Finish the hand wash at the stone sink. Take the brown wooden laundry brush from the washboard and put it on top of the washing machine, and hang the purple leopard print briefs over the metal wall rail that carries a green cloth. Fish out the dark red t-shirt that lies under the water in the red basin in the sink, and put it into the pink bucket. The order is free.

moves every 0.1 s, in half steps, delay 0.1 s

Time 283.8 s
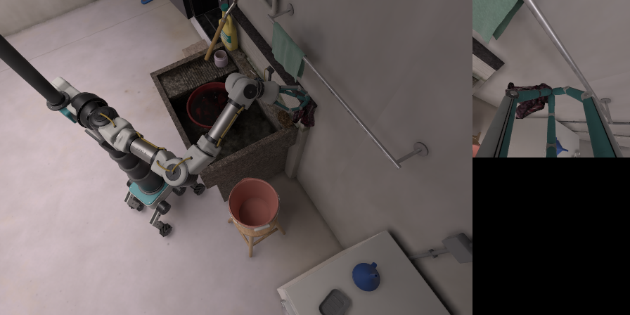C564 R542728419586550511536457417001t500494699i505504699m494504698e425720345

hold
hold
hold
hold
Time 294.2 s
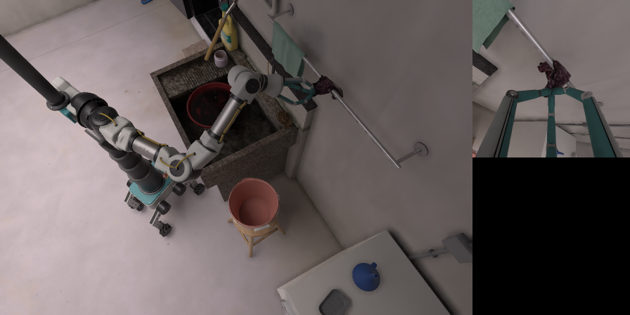C564 R546721420587548511535456417001t500494699i505504699m494504698e428719350

R494508498
hold
hold
hold
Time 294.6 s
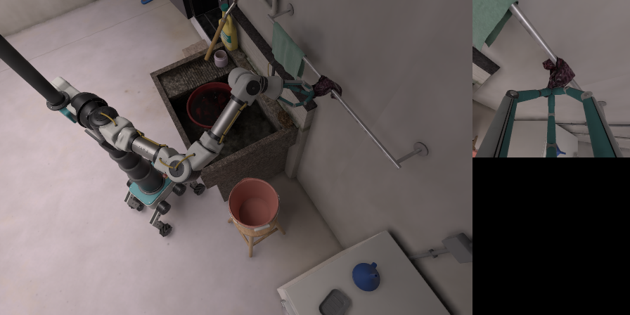C564 R546723420587549511535457417001t500494699i505504699m494504698e428720349

hold
hold
hold
hold
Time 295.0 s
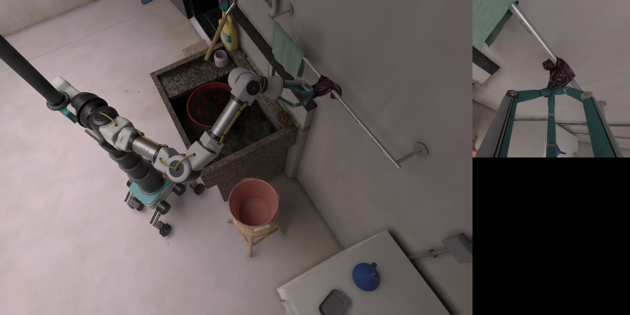C564 R546723420587549511535457417001t500494699i505504699m494504698e428720349

hold
hold
hold
hold
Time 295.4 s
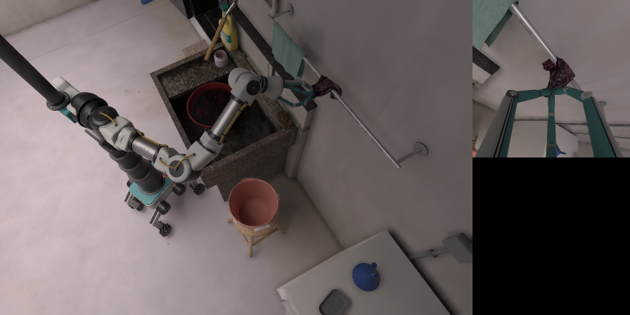C564 R546723420587549511535457417001t500494699i505504699m494504698e428720349

hold
hold
hold
hold
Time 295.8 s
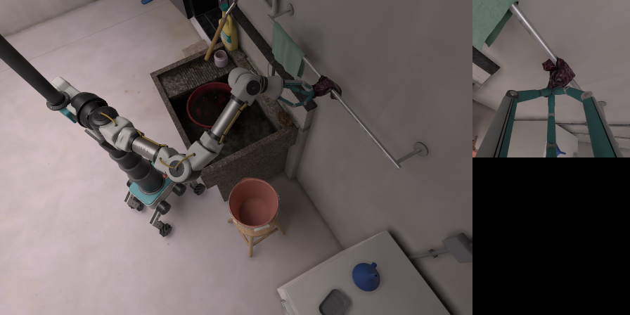C564 R546723420587549511535457417001t500494699i505504699m494504698e428720349

Ri452471466
R496498500t500519490i470481482m528483484
R493502500t500474503i515507501m484508502
R487506499t500442503i551529502m448530503
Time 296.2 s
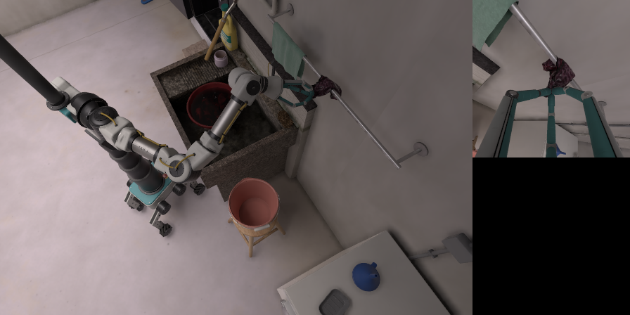C564 R546723420587549511535457417003t500490698i506503698m493502697e428720349

R469514497t500440502i562536500m440537501
R450524497t500461497i541524497m461523497
R433538500499498502500t500486497i513508497m488507497
R423552510498496503500t500496499
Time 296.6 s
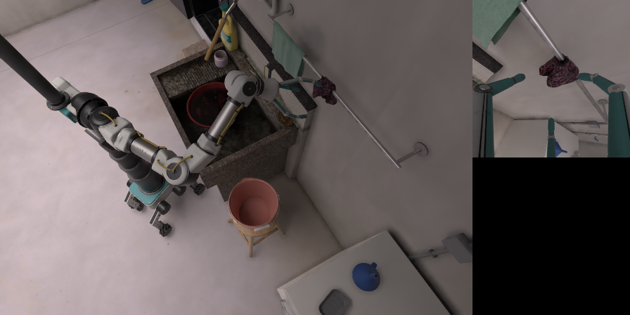C564 R540727420587548511535457417136t500426699i564537699m436537699e424719344

R417570530498492506500
R412588548496490510500
R410604563497486512500
R408612570496486514500
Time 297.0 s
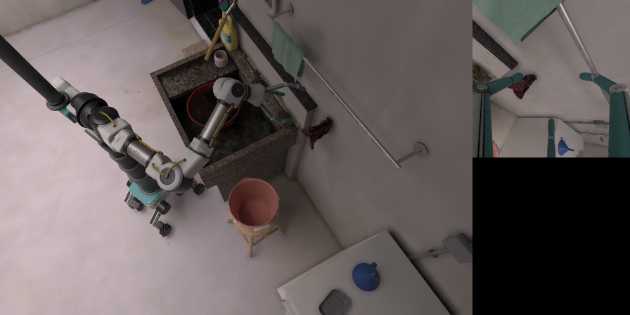C564 R526740426584552515541457420136t500426699i564537699m436537699e421718340

R409616572496484514500e503510499
R408614574496484514500
R408614577496484514500
R408614577496484514500
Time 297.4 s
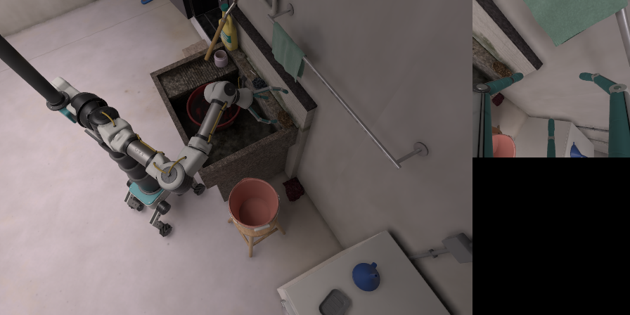C564 R512760439579558520550458424136t500426699i564537699m436537699e422720341

R407614576496482514500
R406612577496482514500
R406608577496482514500
R403608581494480513500
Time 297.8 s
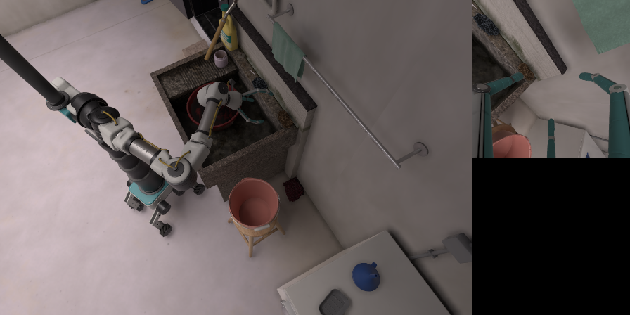C564 R497779452572564526560461431136t500426699i564537699m436537699e426722346

R402604582494480513500
R400602583495478511500
R399598585495478511500
R397596586494476510500
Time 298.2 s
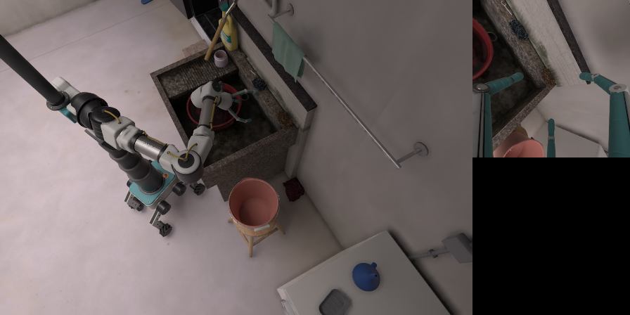C564 R481797466564570532571463440136t500426699i564537699m436537699e431727355

R396594588494474510500e530540572
R395592590494474510500
R396586593495474508500
R393584593495472508500
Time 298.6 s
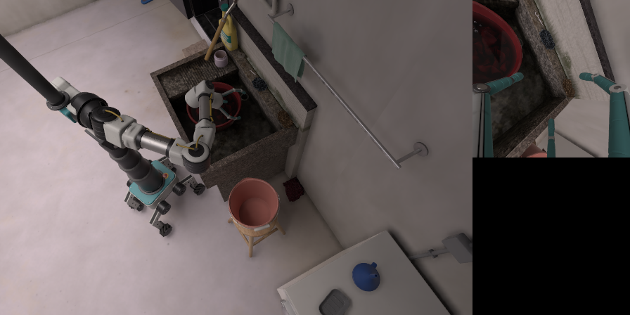C564 R463813481555574538580465452136t500426699i564537699m436537699e437735369

R392582595495472508500
R391580597495470508500
R391578597493470507500
R394580596493470507500
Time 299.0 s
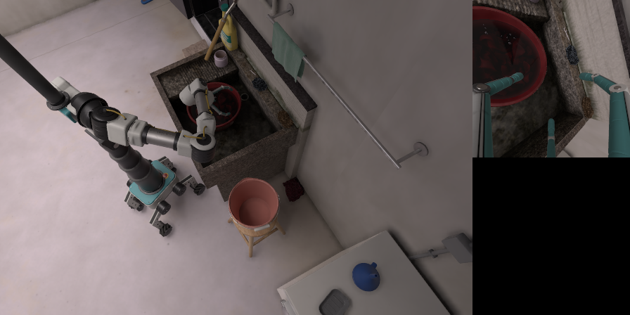C564 R446827497545578543588467467136t500426699i564537699m436537699e439745384

R395586594493470507500e497554598
R404594591496472507500
R421612580497478505500
R441626567497482505500
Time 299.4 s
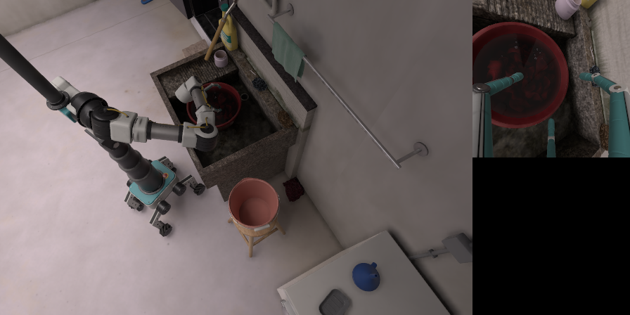C564 R430842512535581547594470482136t500426699i564537699m436537699e438754401

R464630548
R482622531
R496598517
R500572507
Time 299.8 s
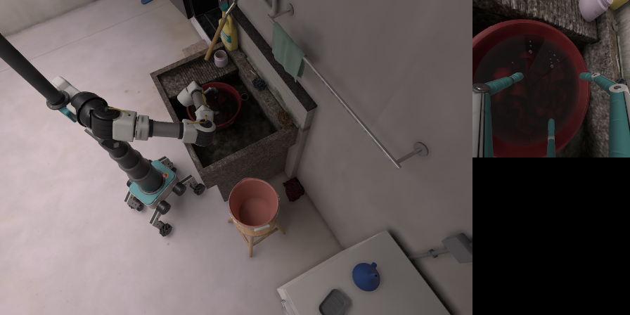C564 R425863519532582547595471487136t500426699i564537699m436537699e433765410

R501540503
R499518502
hold
hold
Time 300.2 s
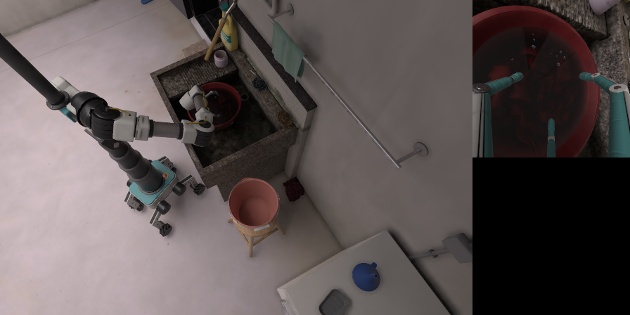C564 R426868520531582547595471487136t500426699i564537699m436537699e432767411

hold
hold
hold
R500498500
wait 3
R501520503t500504500i497498500m503498500
R502542508t500506500i495497500m505497500
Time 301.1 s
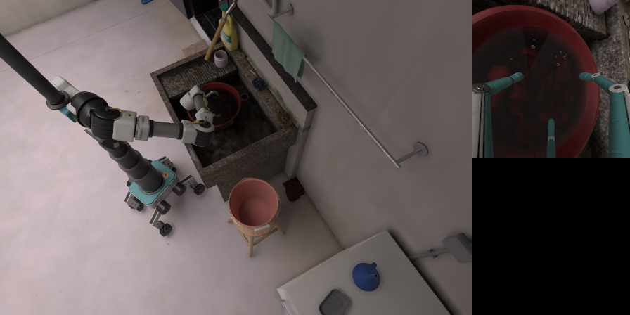C564 R426868520531582547595471487135t500426699i564537699m436537699e432768411

R502566511t500506500i495497500m505497500
R502574511t500506500i495497500m505497500
R502578511t500506500i495497500m505497500
R504574509t500506500i495497500m505497500e476530527
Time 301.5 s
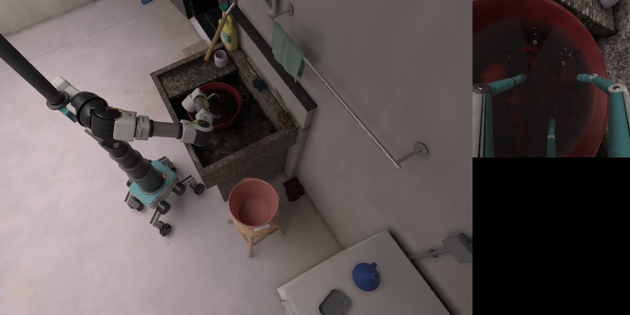C564 R427879521532582547595471487119t500435699i557533699m443533699e428773415

R502564508t500506500i495497500m505497500
R500550507503498499500t500506500i495497500m505497500
R500530504t500506501i495497501m505496501
R497516501t500506501i495497501m505496501
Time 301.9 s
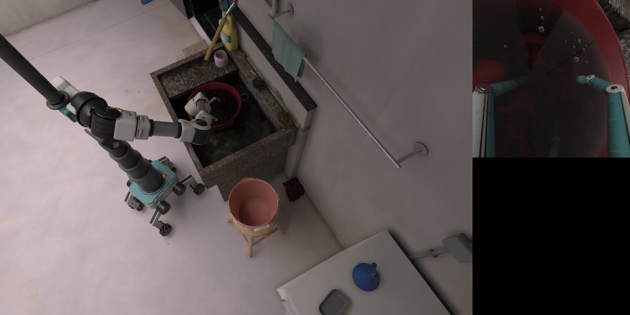C564 R427889523531582548595471487103t500444699i551530699m450531699e425777418

R499508497t500505500i495497500m504496500
Rt500505500m504497500
R499506497t500505500i496498500m504497500
Rt500505500i496497500m504496500
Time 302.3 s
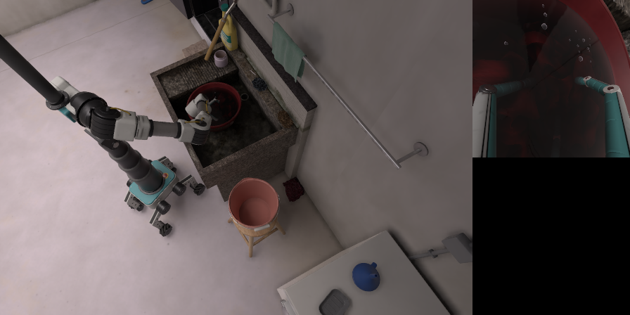C564 R427890523530582549595472487091t500451699i546527699m454528699e425777418

R499504494t500505500i496497500m504496500
Rt500505500i496497500m504496500
R499504494t500505500i496498500m504497500
Rt500505500i495498500m504497500
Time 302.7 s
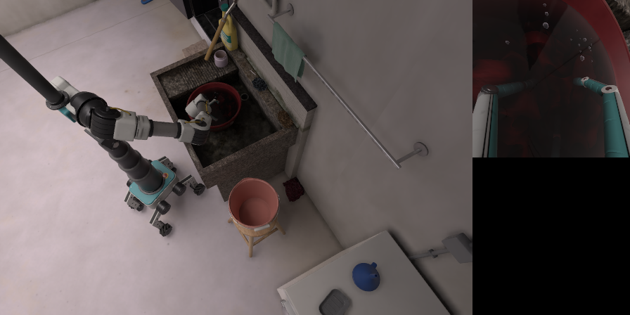C564 R427890523530582549595472487081t500456699i542524700m458525699e425777418

Ri495498500m504497500
R499502497t500505500i496498500m504496500
R499502497i496497500
R499502494t500504501i496497500m504496500
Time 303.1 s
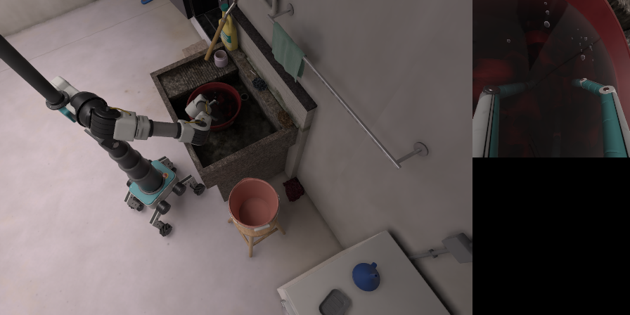C564 R427891522531582549595472487073t500460699i537522700m461524699e424777418

Rt500504501i496497500
R500502496t500505500i495498500m504496500
R499502497t500505500i495498500m504496500
R499502497t500505500i495498500
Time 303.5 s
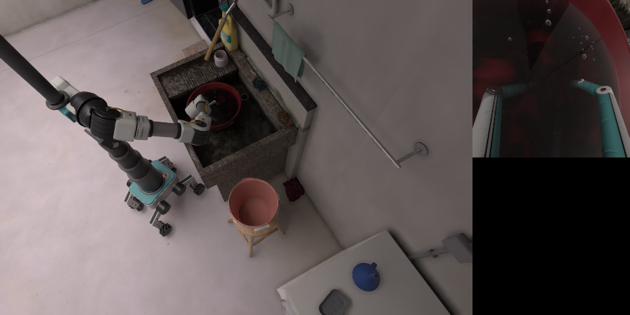C564 R427891522531582549595472487065t500463700i532518700m464522700e424778417

Rt500505500i495497500m504496500
R499502497t500505500i495497500
Rt500506500i495497500m504496500
R497502498i495497500m504496500
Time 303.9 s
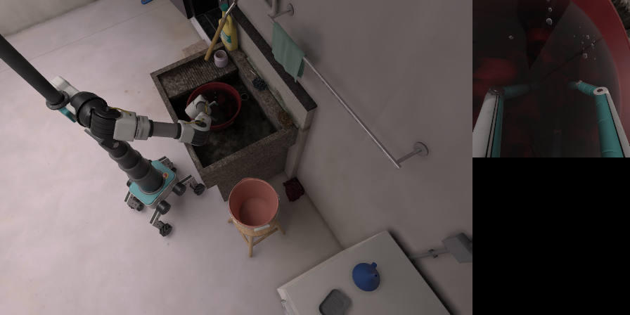C564 R427891522531582549595472487055t500467700i526515700m467521700e424778417

R497500498t500506500i495497500m504496500
R497500498t500506500i495497500m504496500
R497500498t500506500i494497500m504495500
Rt500506499i494497499
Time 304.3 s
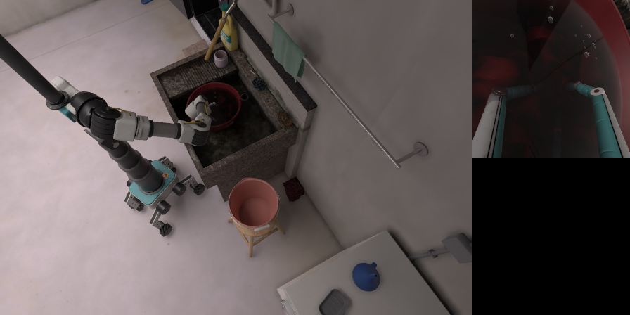C564 R427892521531582548595471487046t500473700i522512700m470520700e424778417

R497500498t500506499i494497499m504495499
R497500498t500506499i494497499m504495499
Rt500505500i494497499
Ri495498500m503495500
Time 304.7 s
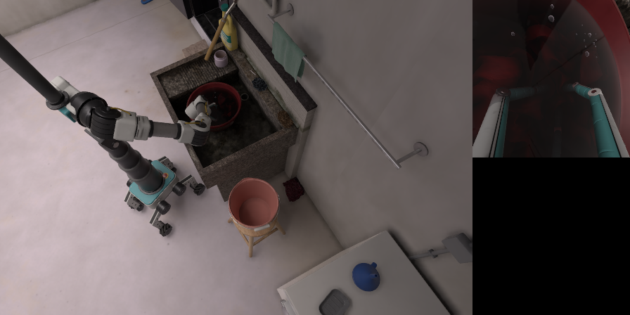C564 R427892521531582548595471487036t500480699i517509700m473518700e424778417

R497498501t500504500i495498500m503495500
Rt500505500i494498500m504496500
Ri493497499m504496500
Rt500505500i493496499m504495500
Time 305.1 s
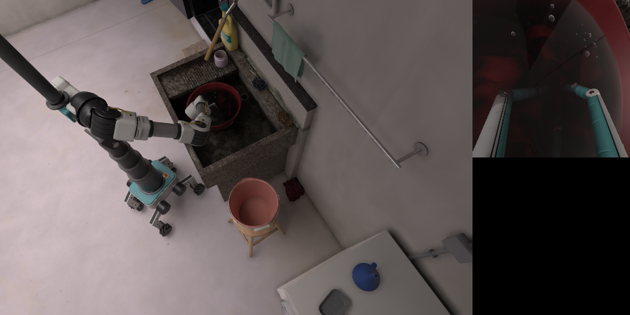C564 R427892521531582548595471487030t500484700i515508701m474517700e424778417

R499498502t500506500i493496499m505495500
Rt500506500i493496499m505495499
Rt500507500i492496499m506495499
R499496502t500507499i492496499m506495499
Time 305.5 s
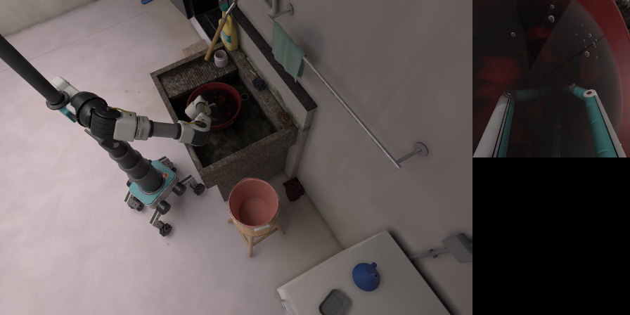C564 R427892521531582548595471487024t500488701i512506701m476516701e424778417

Rt500503499i496498498
Rt500511496i485492494m512491496
Rt500526489i467482483m532480487
Rt500538480i453473469m547471475
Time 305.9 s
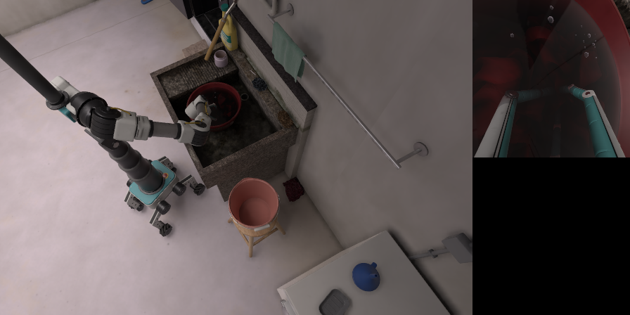C564 R427892521531582548595471487016t500493699i509505700m479513700e424778417

Rt500538479i450470465m546473474
hold
hold
hold
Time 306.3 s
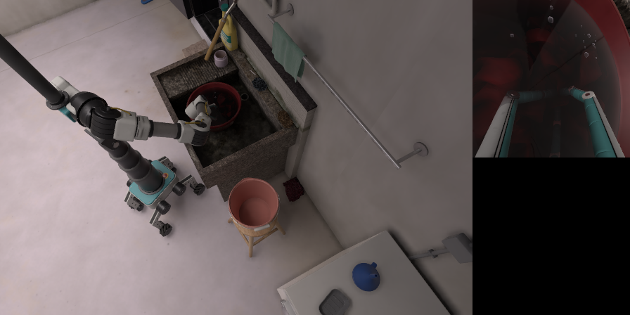C564 R427892521531582549595471487007t500496698i506506699m486510697e424778417

R499482502
R499466502
R500450500
R498440499
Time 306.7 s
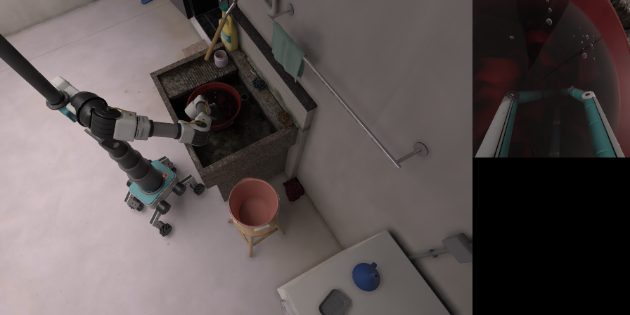C564 R427889522531582549595471487007t500496698i506506699m486510697e426776416

R500426496501502498500
R503410495502502497500
R506388494505504496500
R509370494506504494500
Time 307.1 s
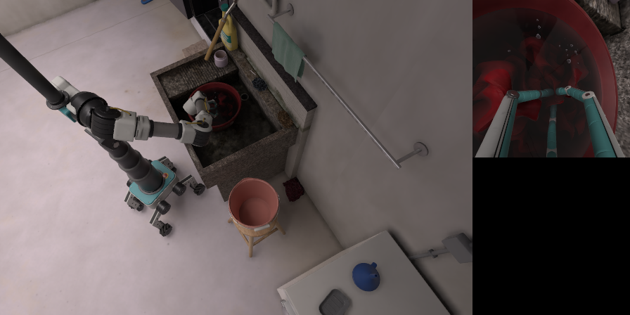C564 R427877521532581549595471486007t500496698i506506699m486510697e430771412

R508358491508504495500e536438462
R508354491508504495500
R508352491508504495500
R508352491506504494500
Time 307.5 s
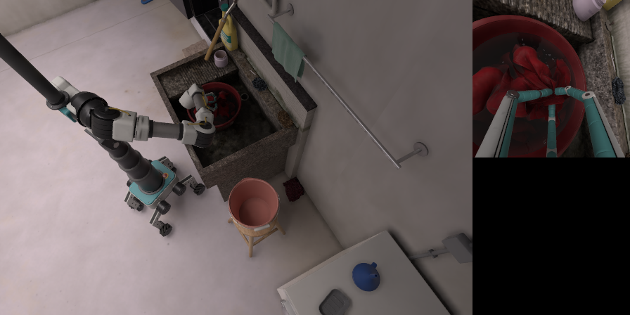C564 R429855520535578551594469483007t500496698i506506699m486510697e435761406

R507350493506502494500
R508352491506502494500
R508352491507504493500
R508352491509504494500
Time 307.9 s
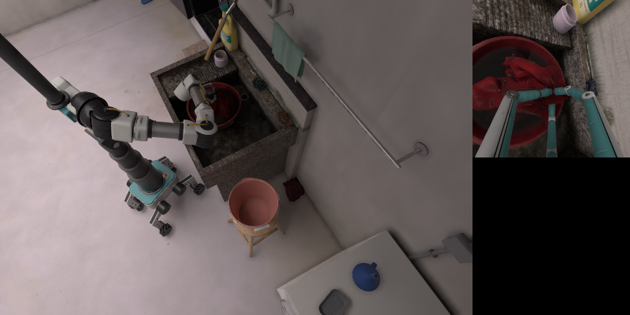C564 R432831519538575554592467480007t500496698i506506699m486510697e439752400

R507352493509504494500
R508352491508504495500e512436477
R507352493506504494500
R510352492506504494500
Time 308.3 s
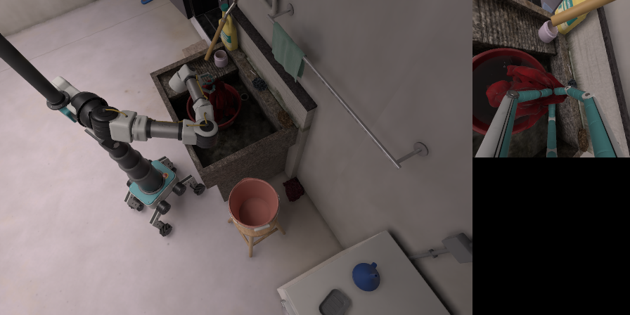C564 R434808517542572556591465477007t500496698i506506699m486510697e441742397

R507352493506504494500
R508356491506504494500
R505368492506504494500
R504386493506502494500
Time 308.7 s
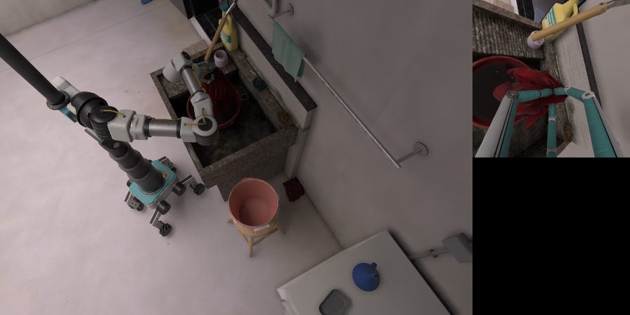C564 R436784516545569557589463474007t500496698i506506699m486510697e442734395

R503410495505502496500
R502434497
R499460497
hold
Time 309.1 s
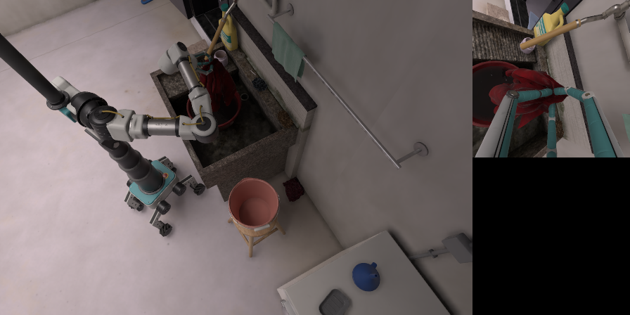C564 R437770516547566558588462472007t500496698i506506699m486510697e442730395

hold
R496494500
hold
R496494500501500498500
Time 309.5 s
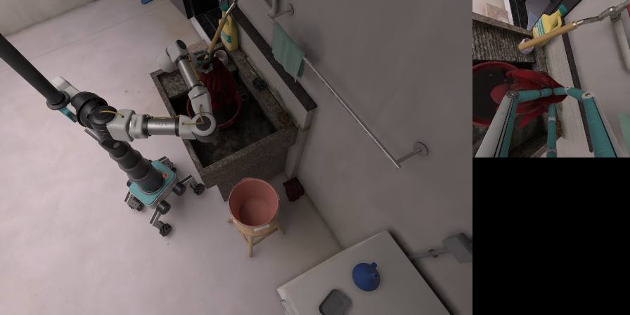C564 R437769516547566558588462472007t500496698i506506699m486510697e442730395

hold
hold
hold
hold
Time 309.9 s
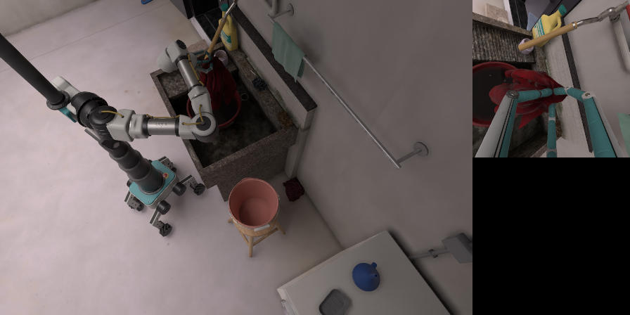C564 R437769516547566559588462472007t500496698i506506699m486510697e442730395

hold
hold
hold
hold
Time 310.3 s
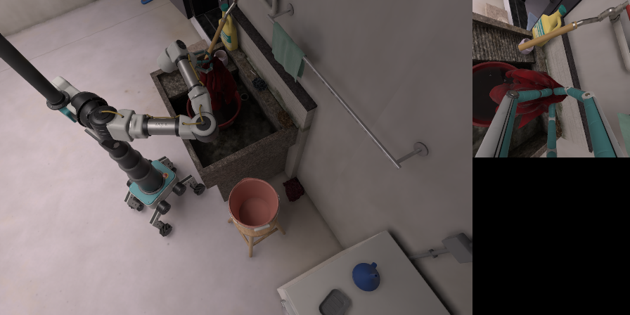C564 R437769516547566559588462472007t500496698i506506699m486510697e442730395

hold
hold
hold
hold
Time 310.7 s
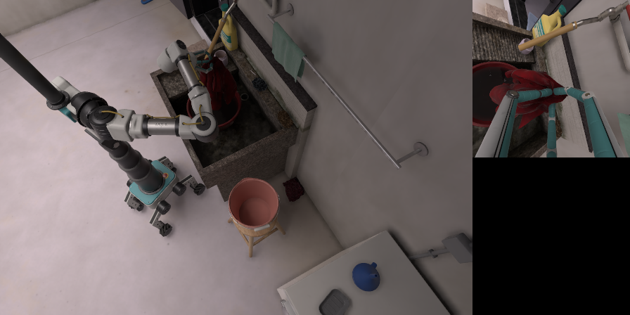C564 R437769516547566559588462472007t500496698i506506699m486510697e442730395

hold
hold
hold
hold
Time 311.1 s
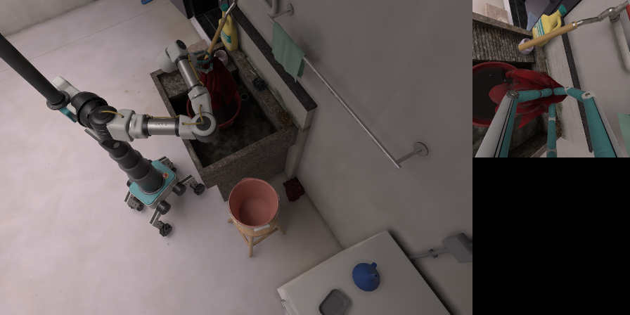C564 R437769516547566559588462472007t500496698i506506699m486510697e442730395

hold
hold
hold
hold
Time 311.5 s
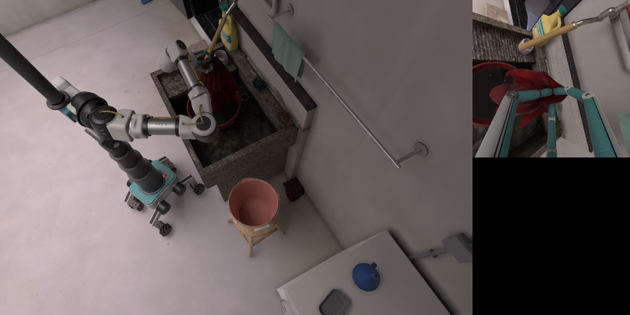C564 R437769516547566559588462472007t500496698i506506699m486510697e442730395

hold
hold
hold
hold
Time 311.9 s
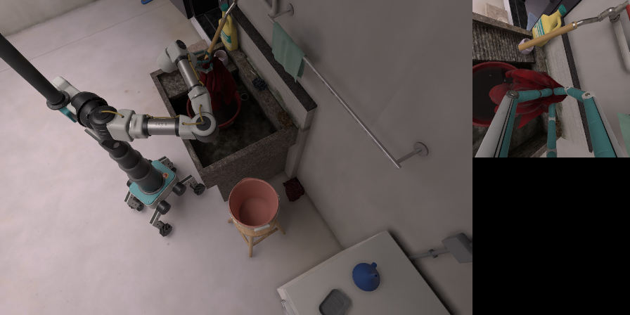C564 R437769516547566559588462472007t500496698i506506699m486510697e442730395

hold
hold
hold
hold
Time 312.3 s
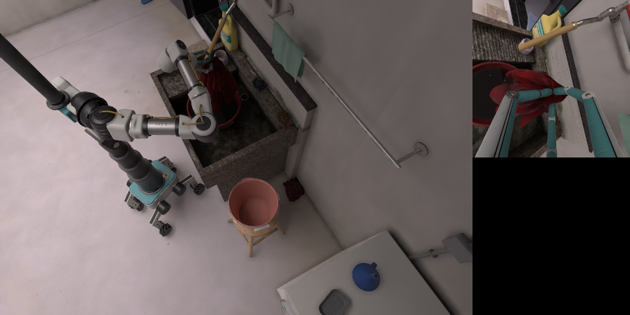C564 R437769516547566559588462472007t500496698i506506699m486510697e442730395

R507494485501504498500
R518490471501506498500
R537486450499510497500
R551484435498512496500
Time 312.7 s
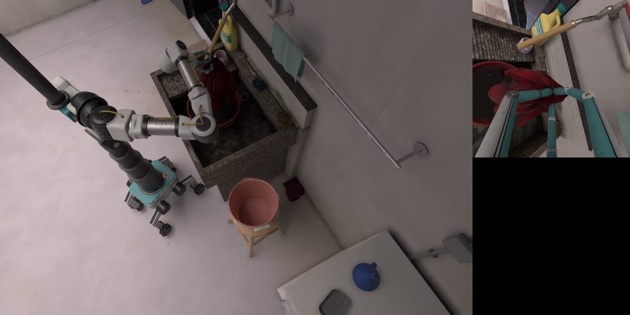C564 R439768513549566558587462470007t500496698i506506699m486510697e442729391

R567480417497516493500
R579478406497520493500
R586476396495522492500
R589476391495522492500
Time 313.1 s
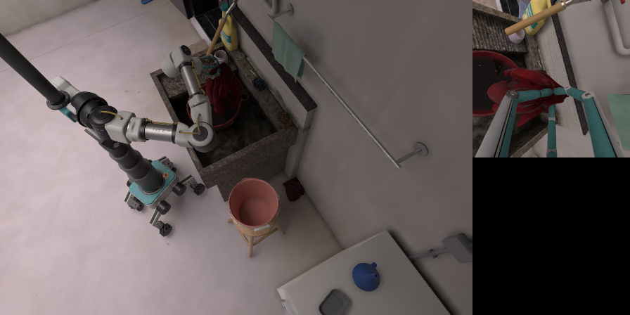C564 R451766500555565552583459463007t500496698i506506699m486510697e440727377

R588478388495522492500
R586480384495522492500
R579484380494522494500
R572488375492522495500
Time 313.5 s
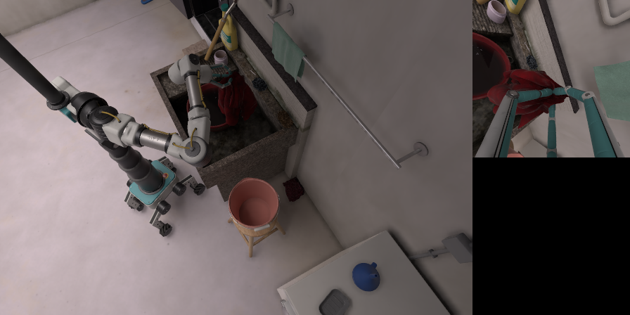C564 R467763481563564543577455455007t500496698i506506699m486510697e434724360

R565494373493522496500
R558500368493520496500
R549506363492520497500
R542510360491518499500e428482404
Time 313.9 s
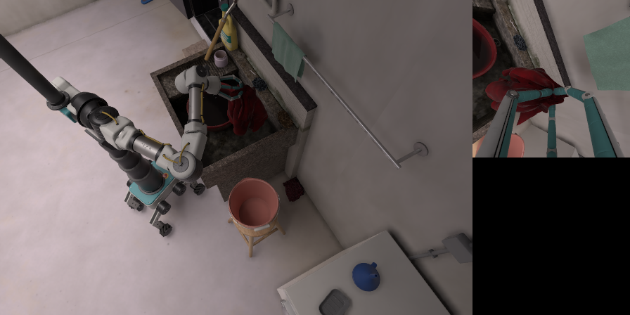C564 R479763459569564533570451448007t500496698i506506699m487510697e425721345

R533516360490518501500
R523520360492516502500
R515528358492516502500
R508530358491514504500
